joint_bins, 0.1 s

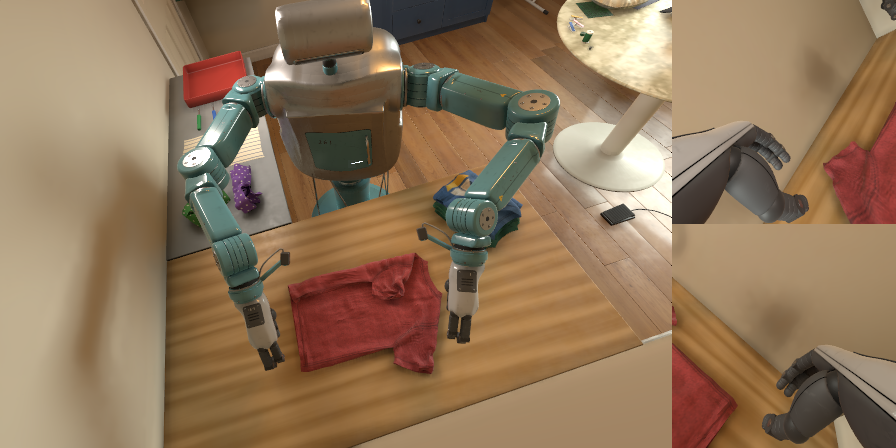R joints 108 16 -84 53 70 -54 26, 774 -101 130, 13 4 -99, 95 28 14, 36, tips 15 22 124, 21 72 125, 4 72 125. L joints 122 47 -108 88 64 -48 52, 713 262 131, 21 -1 -98, -98 6 -21, 47, tips 15 -16 124, 21 -78 125, 4 -78 125. Torso joints 152. Base. Camera 919 113 818, -54 -13 -83, -6 99 -12

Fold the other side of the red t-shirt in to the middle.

128 130 128 132 127 127 130 96 128 128 128 128 128 128 128 128 128 129 129 128 130 127 127 129 124 128 128 128 128 128 128 128 128 128 128 145 133 132
